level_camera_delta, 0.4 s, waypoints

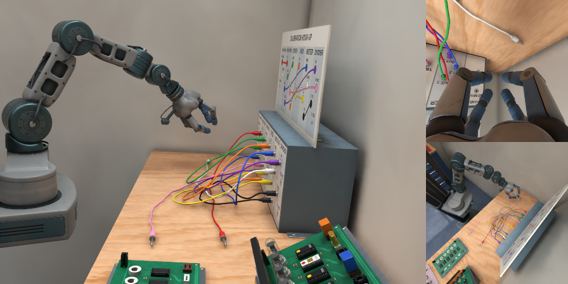R -3 278 1433, 66 66 35, 7 -53 85, 34, tips 0 -26 158, 27 0 157, 0 26 157, -26 0 158. Base. Camera 447, 1 23 97, 100 -6 0

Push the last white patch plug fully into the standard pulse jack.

R502542532500443500501t500499500i501500500m500501500r500500500 B500500500
